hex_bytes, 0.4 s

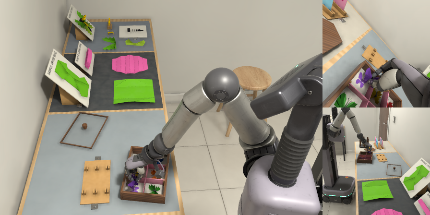R -67 915 748, 0 100 0, -99 0 13, 0, tips 12 30 104, 13 49 105, 5 37 61, -8 34 53. Base. Camera 982, 2 62 78, 100 -3 0

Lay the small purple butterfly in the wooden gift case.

8157F6971800800800FF8800800800800800800800800800800800800800800800
